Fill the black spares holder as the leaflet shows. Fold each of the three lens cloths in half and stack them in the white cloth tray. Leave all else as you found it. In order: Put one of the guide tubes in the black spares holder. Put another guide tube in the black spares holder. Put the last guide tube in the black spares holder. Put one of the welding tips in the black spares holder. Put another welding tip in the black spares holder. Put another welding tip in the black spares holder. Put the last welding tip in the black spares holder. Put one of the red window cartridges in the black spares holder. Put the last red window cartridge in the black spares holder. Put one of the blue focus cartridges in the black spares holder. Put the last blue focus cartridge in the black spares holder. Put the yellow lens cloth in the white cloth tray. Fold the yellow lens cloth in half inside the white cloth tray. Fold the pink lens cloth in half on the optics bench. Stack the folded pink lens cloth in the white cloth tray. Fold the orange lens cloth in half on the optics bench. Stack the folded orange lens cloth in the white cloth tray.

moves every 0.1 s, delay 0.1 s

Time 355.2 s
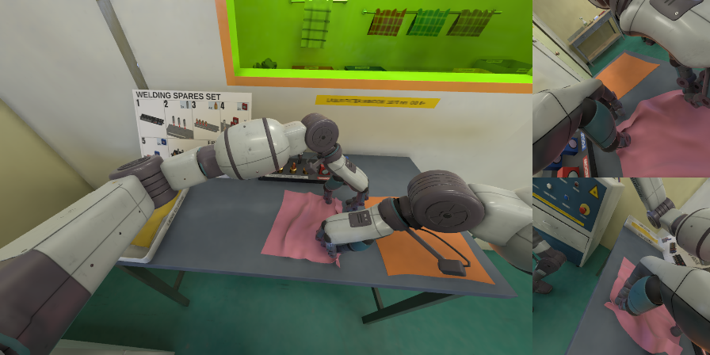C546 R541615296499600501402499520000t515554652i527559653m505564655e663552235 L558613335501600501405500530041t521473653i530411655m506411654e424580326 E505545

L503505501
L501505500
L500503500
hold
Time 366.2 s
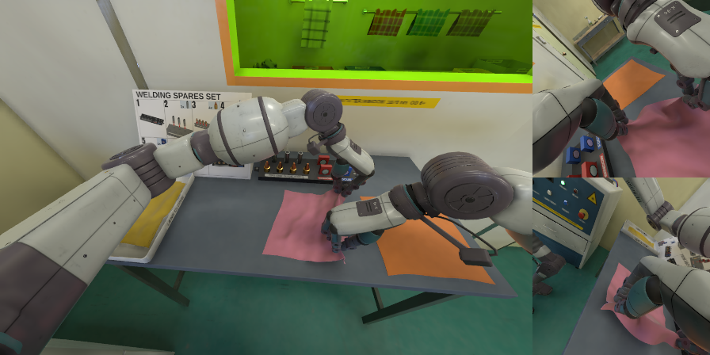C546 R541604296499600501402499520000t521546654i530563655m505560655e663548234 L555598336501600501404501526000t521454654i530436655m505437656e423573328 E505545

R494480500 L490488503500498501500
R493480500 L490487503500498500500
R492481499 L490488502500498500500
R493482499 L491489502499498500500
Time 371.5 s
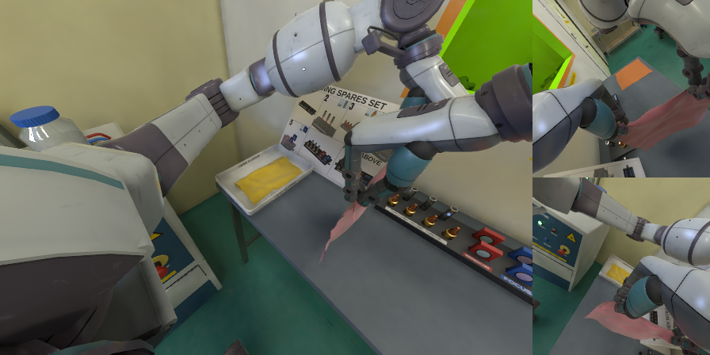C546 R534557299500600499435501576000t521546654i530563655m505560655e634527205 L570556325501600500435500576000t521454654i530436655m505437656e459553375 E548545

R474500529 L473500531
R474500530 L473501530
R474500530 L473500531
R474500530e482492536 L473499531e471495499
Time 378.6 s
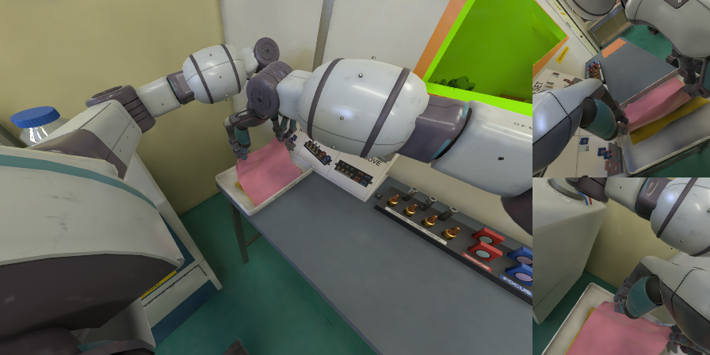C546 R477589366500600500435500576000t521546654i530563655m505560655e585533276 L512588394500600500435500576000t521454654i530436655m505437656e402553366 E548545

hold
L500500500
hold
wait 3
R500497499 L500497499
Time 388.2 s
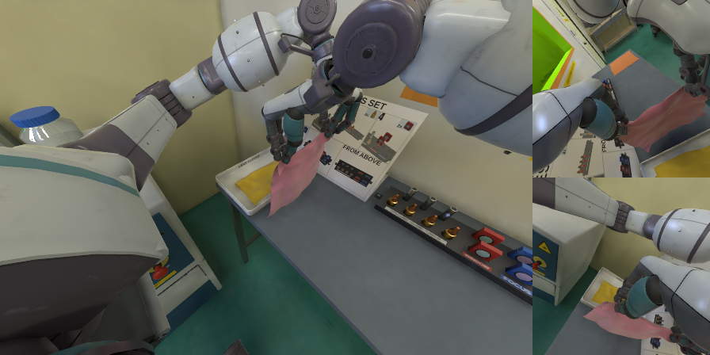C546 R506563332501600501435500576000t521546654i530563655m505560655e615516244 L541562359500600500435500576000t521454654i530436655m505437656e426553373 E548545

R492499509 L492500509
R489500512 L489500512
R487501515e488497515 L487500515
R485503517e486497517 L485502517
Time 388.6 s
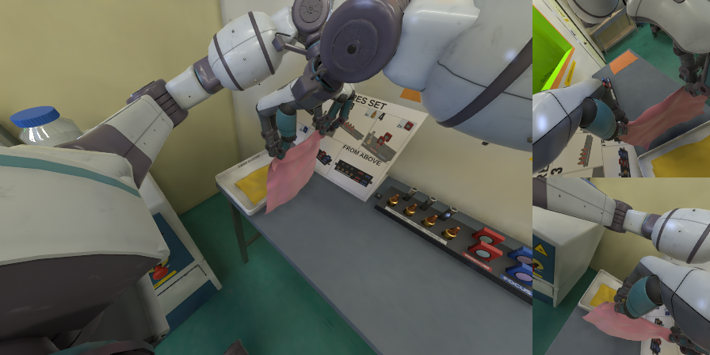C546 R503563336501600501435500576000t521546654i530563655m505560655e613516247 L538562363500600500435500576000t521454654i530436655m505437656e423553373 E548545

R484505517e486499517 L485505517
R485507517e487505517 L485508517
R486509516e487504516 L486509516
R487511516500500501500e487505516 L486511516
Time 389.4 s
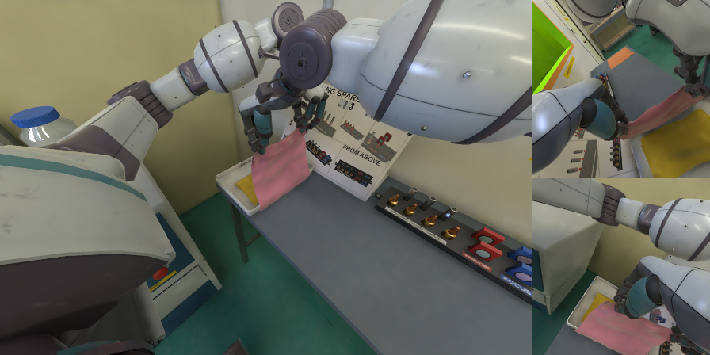C546 R492570349500600500435500576000t521546654i530563655m505560655e602518261 L527569377501600500435501576000t521454654i530436655m505437656e413552370 E548545

R486512515 L487513515
R487513515 L488513515
R488514515e486506513 L488513515
R488514515e485504513 L487513515
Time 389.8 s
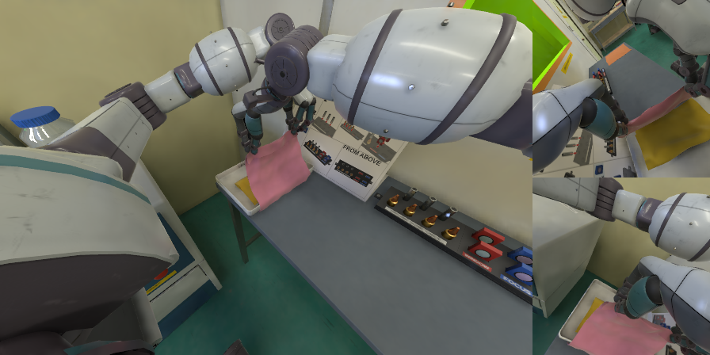C546 R486575355500600500435500576000t521546654i530563655m505560655e596521267 L522574383500600500435500576000t521454654i530436655m505437656e409553369 E548545

R488514514 L487514514
R488515514 L487515514
R489516513500500500500 L488515513
R489516513 L489515513
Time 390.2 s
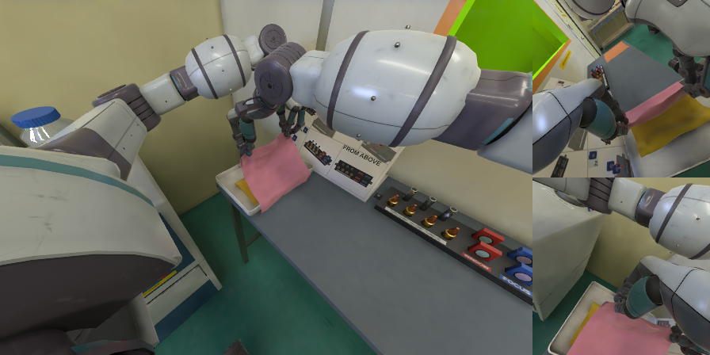C546 R481581361500600500435500576000t521546654i530563655m505560655e591524272 L517580389500600500435500576000t521454654i530436655m505437656e405553367 E548545

R490514512 L490515512
R491512510 L492513510
R493510508 L493510508
R495508505 L495507505
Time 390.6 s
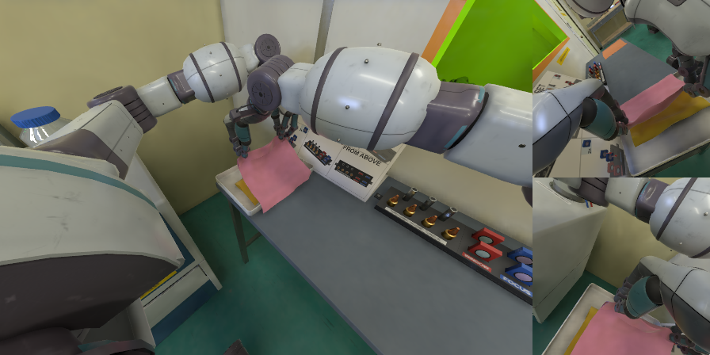C546 R477587365500600499435500576000t521546654i530563655m505560655e586528275 L513586393500600500435500576000t521454654i530436655m505437656e403554366 E548545

R498505504 L497504503
R499502502 L499502502
Re500498500
Le498495500
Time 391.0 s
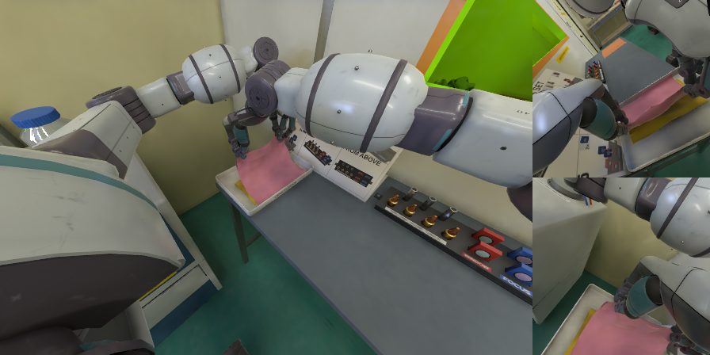C546 R477588367500600500435500576000t521546654i530563655m505560655e584530277 L512588395500600500435500576000t521454654i530436655m505437656e402554366 E548545

hold
hold
hold
L500500500
hold
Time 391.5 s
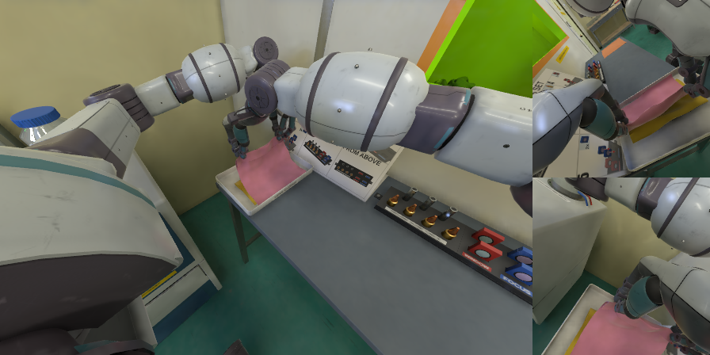C546 R476588367500600500435500576000t521546654i530563655m505560655e584529277 L512587395500600501435500576000t521454654i530436655m505437656e401552366 E548545

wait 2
R499499501 L499499501
R498497502 L498497502
R496494504 L496494504
R494492505 L495492505
R493491507 L493491507
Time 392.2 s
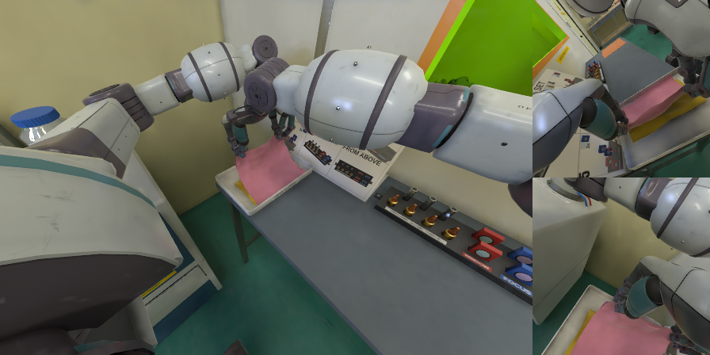C546 R476587368500600500435500576000t521546654i530563655m505560655e583528277 L511586395500600501435500576000t521454654i530436655m505437656e401552366 E548545

R494492507 L493492507499500500500
R496498505 L496498504
R499506501 L500505501
R502511499 L502511498
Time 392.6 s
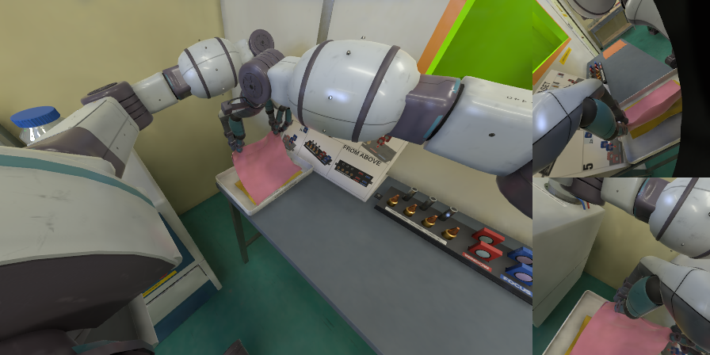C546 R473584370500600500435500576000t521546654i530563655m505560655e580528279 L509583398500600500435501576000t521454654i530436655m505437656e401551366 E548545

R503513497e505504497 L503513497
R503514497e505504497 L503514497
R503514497e505505497 L502514497
R504513496e504506498 L503513495
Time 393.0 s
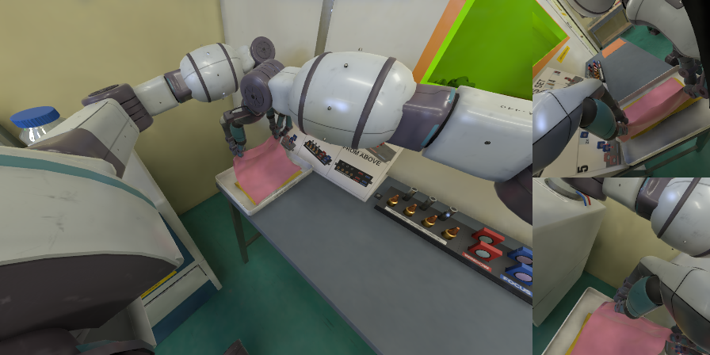C546 R474589369500600500435500576000t521546654i530563655m505560655e581529279 L510588397500600500435500576000t521454654i530436655m505437656e401553366 E548545

R505511494 L505511494
R506510493 L506509493
R506508493 L506508493
R504506495e508509495 L505507495
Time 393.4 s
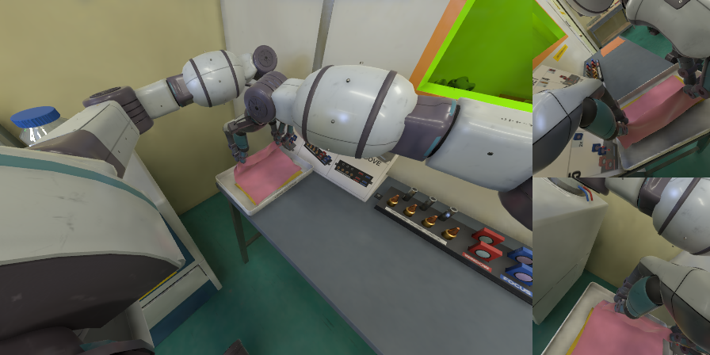C546 R476594367500600500435500576000t521546654i530563655m505560655e584532277 L511593395500600500435500576000t521454654i530436655m505437656e401554365 E548545

R503504496e505512497 L503505497
hold
R501501500
R500501500
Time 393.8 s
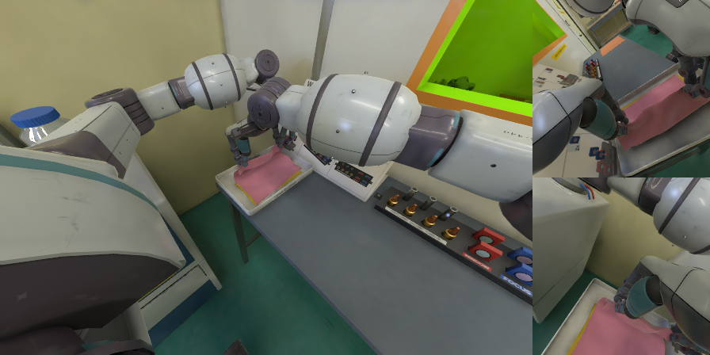C546 R477596365500600500435500576000t521546654i530563655m505560655e585535276 L513595393500600500435500576000t521454654i530436655m505437656e401554365 E548545

hold
hold
R501500499 L502500499
R503501497 L503501497
R505502495 L505502495
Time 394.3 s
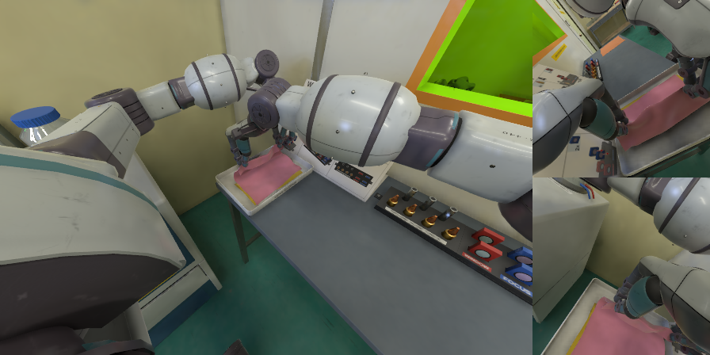C546 R477596365500600500435500576000t521546654i530563655m505560655e586535276 L513595393500600500435500576000t521454654i530436655m505437656e401555365 E548545

R506503493 L506503494
R507504491 L508504493500499500500
R509505489 L510505492
R511505488500499500500 L511506490
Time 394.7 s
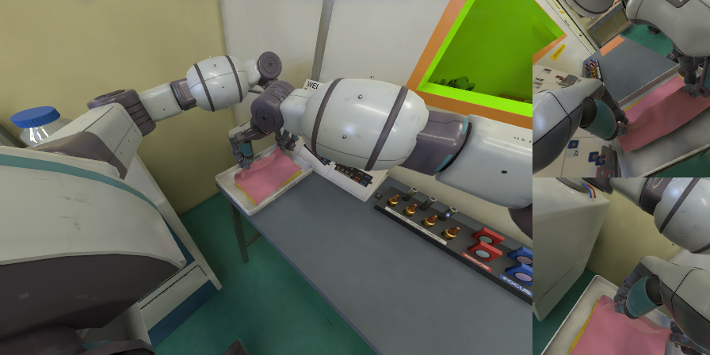C546 R480597363500600500435500576000t521546654i530563655m505560655e588536274 L515596391500600500435500576000t521454654i530436655m505437656e402555366 E548545

R512505487 L512506489500499500500
R512506487 L512507489
R512507487499499500500e513513489 L511508489
R511508488e512524489 L510509489
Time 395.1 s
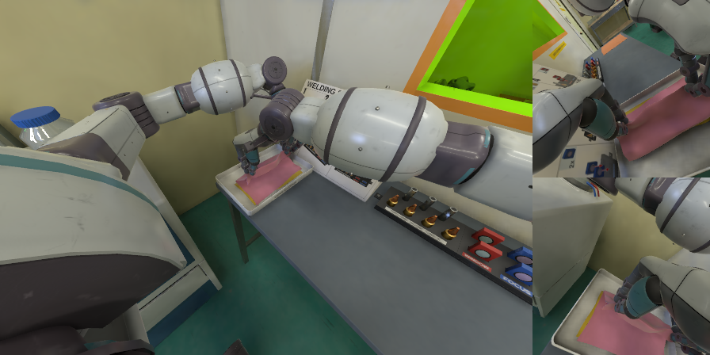C546 R484599358500600500434500575000t521546654i530563655m505560655e594538270 L520599387500600500434500575000t521454654i530436655m505437656e404557366 E548545

R511510488 L509510490500499499500
R510511488500499500500 L509511490
R510510489 L508511490500499500500
R509511490500499500500 L508512491500499500500
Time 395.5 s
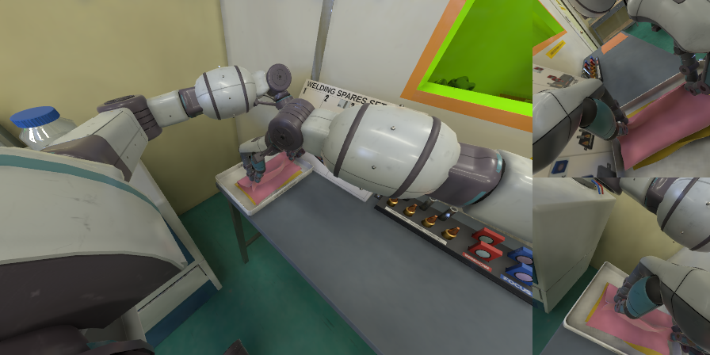C546 R488603353500600500433500575000t521546654i530563655m505560655e598545265 L523603382500600500433500574000t521454654i530436655m505437656e405559366 E548545

R508513491 L506514493
R505515494500499500500 L502515497500499500500
R501516497 L499514501
R499513501 L497511504500499500500
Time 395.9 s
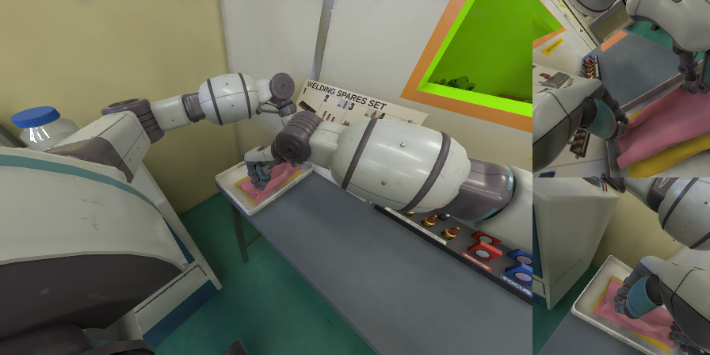C546 R492608349500600500432500574000t521546654i530563655m505560655e602548262 L526608380500600500432500574000t521454654i530436655m505437656e405561366 E548545

R498510503 L496508504
R498507503500499500500 L496506503
R498505502 L498504502
R499503502 L499502502
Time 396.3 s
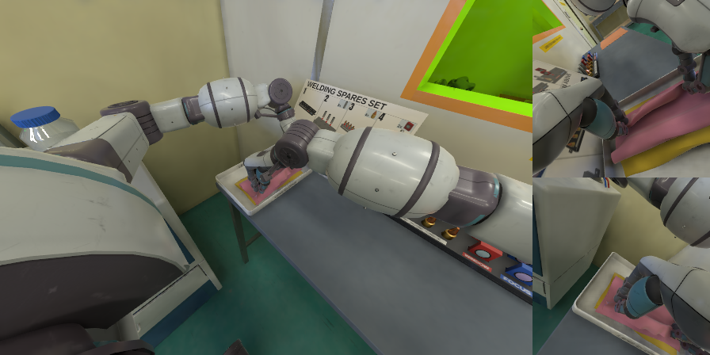C546 R491612350500600500432500573000t521546654i530563655m505560655e601551262 L525612381500600500432500573000t521454654i530436655m505437656e405562366 E548545

hold
R500500500 L500500500
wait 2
Rt501509497i499494498m500500499 Lt502488496i499508497m501503498
Rt501500498i500507501m500509500 Lt501498498i499497500m500493499
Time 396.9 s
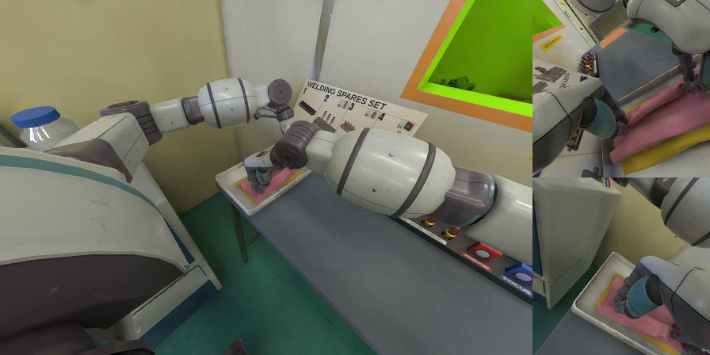C546 R491613350500600500431500573000t521546654i530563655m505560655e601552263 L524612381500600500432500573000t521454654i530436655m505437655e404562366 E548545

Rt500490499i499515500m500518500 Lt501509499i500486501m500490498
Rt501487500i500519500m500522502 Lt501512499i500485500m500484500
Rt500487500i500516498m500513500 Lt500513500i500482500m500487500
Rt500494500i500509499m500507500 Lt500507500i500488500m500490501
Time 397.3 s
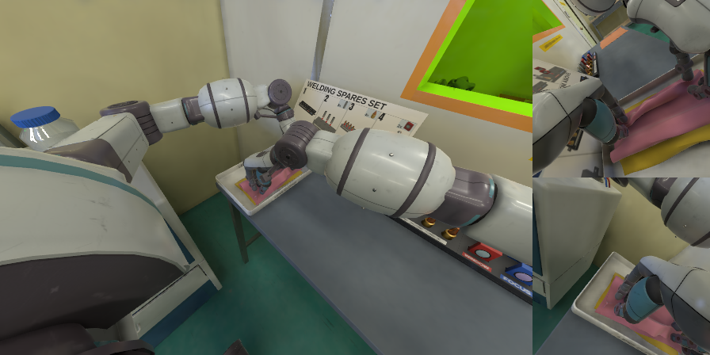C546 R491613350500600500432500573016t521539653i530574656m505577655e601552262 L524612381500600500432500573013t521460653i530427656m506427654e404562366 E548545

Li500495499m500495500
hold
hold
hold
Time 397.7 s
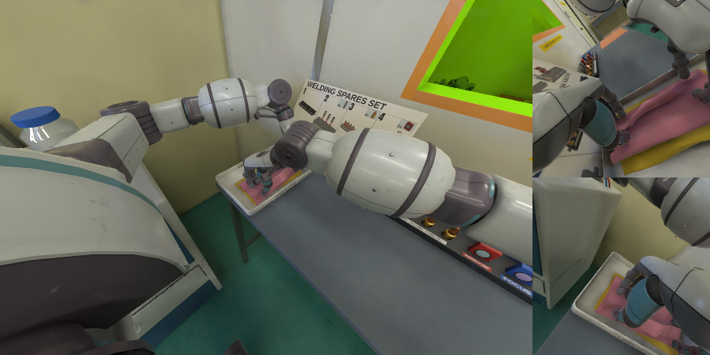C546 R491613350500600500432500573030t521533653i530583655m505583655e601552262 L524612381500600500432500573030t521467653i530417654m506417654e404562366 E548545

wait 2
L500499500
R500499499 L500498499
R501497499 L501497499
R501494499 L501495499
R501491499 L501492499e499494501
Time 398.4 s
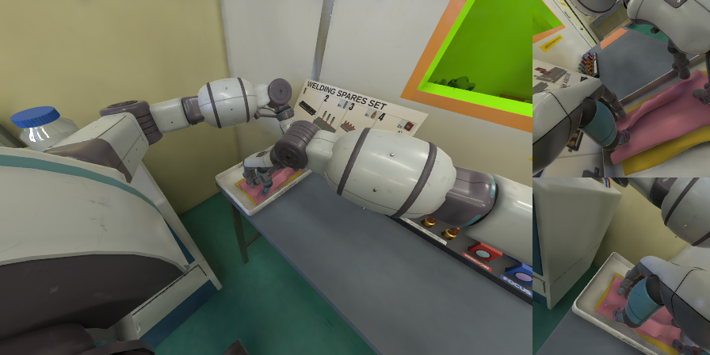C546 R491613350500600500431500573030t521533653i530583655m505583655e601552262 L524611381500600500432500573030t521467653i530417654m506417654e404562366 E548545

R500488500e501490501 L500488500
R500485500e501488501 L500485500
R499483500 L500484500
R500484500 L500485500
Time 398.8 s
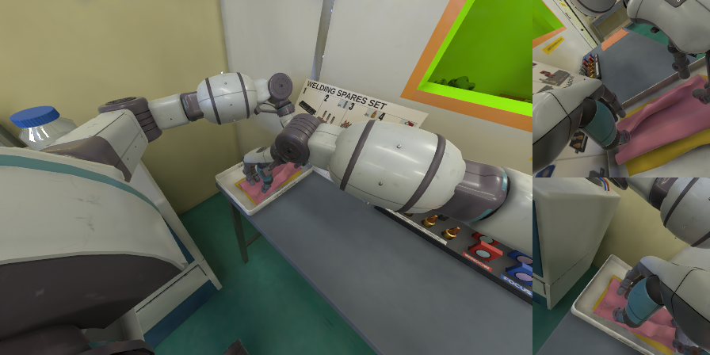C546 R491608350500600500432500573030t521533653i530583655m505583655e601548262 L525607381500600500432500573030t521467653i530417654m506417654e405560366 E548545

R500487500 L500487500
R500492500 L500491500
hold
hold
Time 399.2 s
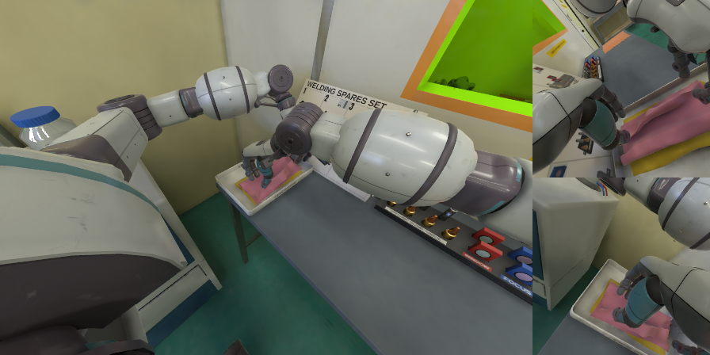C546 R491603350500600500432500573030t521533653i530583655m505583655e601545263 L525602381500600500432500573030t521467653i530417654m506417654e405558366 E548545

R500500500 L500500500
hold
L500500500
R501501501 L499502500500499500500
R502503501 L498503499500498500500
R503507502500499500500 L496506498500497500500
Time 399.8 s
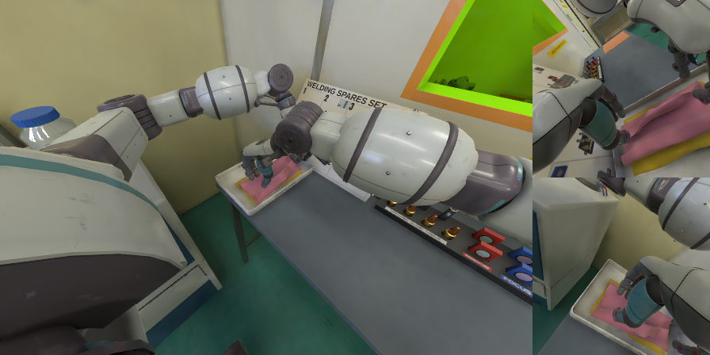C546 R491603350500600500432500573030t521533653i530583655m505583655e601546263 L524602381500600500431500572030t521467653i530417654m506417654e404558366 E548545

R504509503500498500500 L494508497500496500500
R505511503500498500500 L493510497500495500500
R505511503500498500500 L493510497500494499500
R504512502 L494511497500495499500
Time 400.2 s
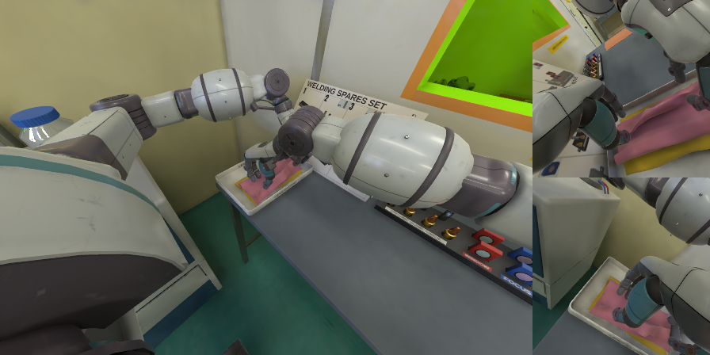C546 R493606351500600500430500572030t521533653i530583655m505583655e602548262 L523605380500600500427500569030t521467653i530417654m506417654e401558365 E548545

R503512502500499499500e499504500 L496512498500497499500
R501513501e499504500 L499513499
R501512501e499504500 L499512501
R500509500e500504500 L500509501
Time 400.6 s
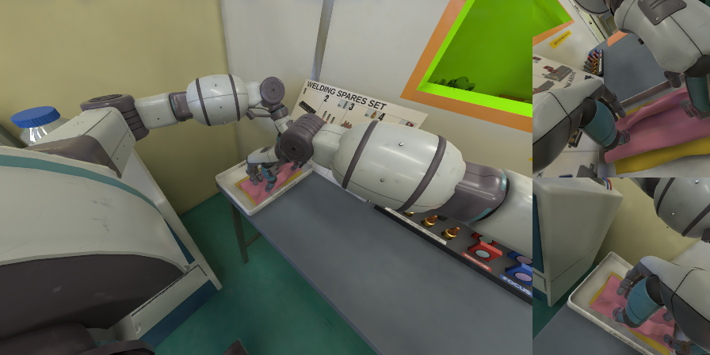C546 R494611351500600500429500570030t521533653i530583655m505583655e601550262 L521610379500600500424500565030t521467653i530417654m506417654e397557364 E548545

R500505500e500502500 L500506500
R500503499 L500503499
R500501500
hold
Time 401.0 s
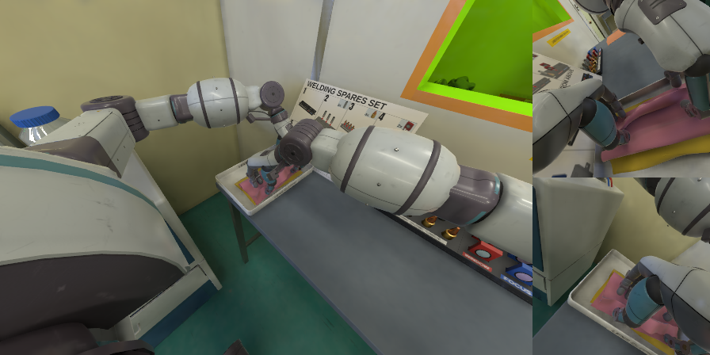C546 R494613351501600500429500570030t521533653i530583655m505583655e601551262 L521612379501600500424501565030t521467653i530417654m506417654e397558363 E548545

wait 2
R500501500t500504500i500497500m500496500 L500501500t500495500i500503500m500504500
R500502500t500505500i500495500m500494500 L500502500t500494500i500504500m500505500
Rt500505500i500495500 Lt500494500i500504500m500505500
Rt500504500i500495500m500494500 Lt500495500i500505500m500505500
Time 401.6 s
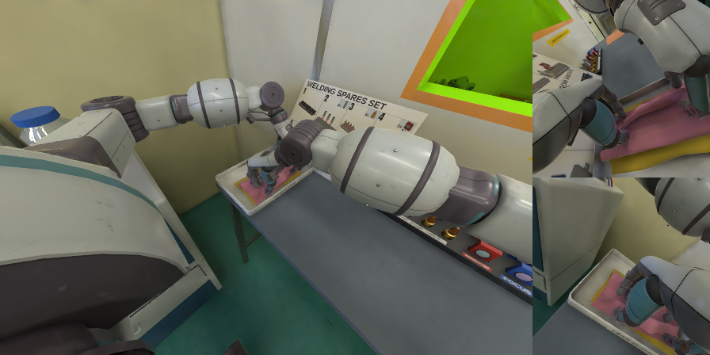C546 R494614351501600500429500570024t521536653i530581655m505580655e601552262 L521613379501600500424501565024t522464653i530420654m506420655e397558363 E548545

Rt500504500i500495500m500494500 Lt500496500i500505500m500505500
Ri500495500m500494500 Lt500496500i500505500m500505500
Rt500504500i500495500m500494500 Lt500495500i500505500m500505500
Rt500504500i500495500m500494500 Lt500495500i500505500m500505500
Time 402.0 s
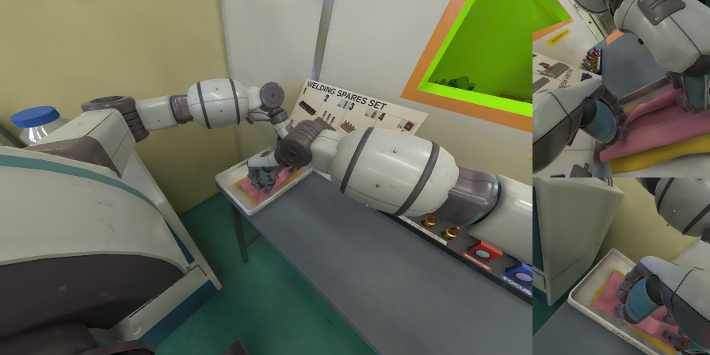C546 R494614351501600500429500570013t522540653i530574655m505573655e601552262 L521613379501600500424501565012t522458653i530425655m506426655e397558363 E548545

Rt500504500i500494500m500494500 Lt500495500i500505500m500505500
Rt500504500i500494500m500494499 Lt500495500i500505500m500506500
Rt500504500i500494500m500494499 Lt500495500i500505500m500506500
Rt500504500i500494499m500495499 Lt499495500i500506500m500506500
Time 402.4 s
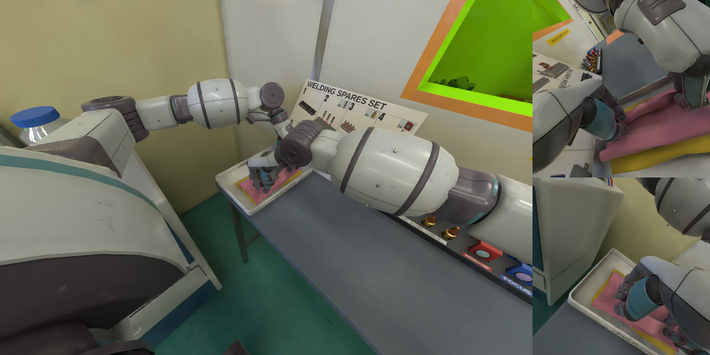C546 R494614351501600500429500570001t522545653i530568655m505566655e601552262 L521613379501600500424501565001t522453654i530431655m506432655e397558363 E548545

Rt500505500i500494499 Lt499494499i500507499m500506499
Rt500506500 Lt500495499i500505499m500502499
Rt500503499i500497499 Lt500490497i500506498m501503498
Rt501509497i500493498m501496499 Lt501486496i499508497m501504498
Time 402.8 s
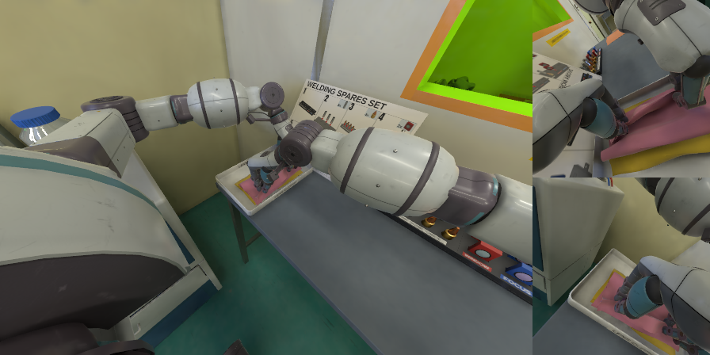C546 R494614351501600500429500570000t521546654i530565656m505562655e601552262 L521613379501600500424501565000t522453655i530434656m505436656e397558363 E548545

Rt501512496i499491497m501495498 Li499509497
Ri499491497 Lm500505498
hold
hold
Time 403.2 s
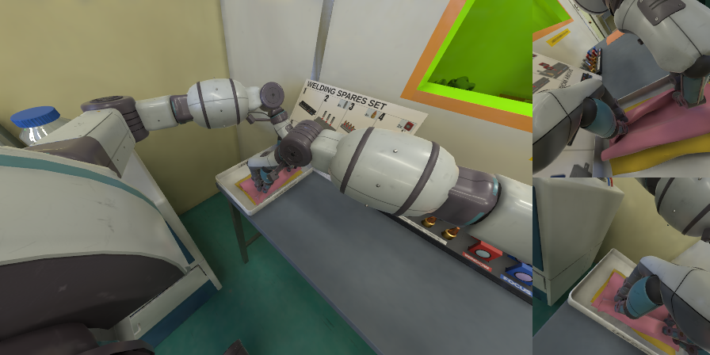C546 R494614351501600500429500570000t521546654i530563655m506561655e601552262 L521613379501600500424501565000t522452655i530434656m506437655e397558363 E548545

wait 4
R500498500 L500498500
R500496500 L500496500
R499492500 L500493501500501501500
R498489501 L499490501500502501500
R497487502500500501500 L499487501500502500500
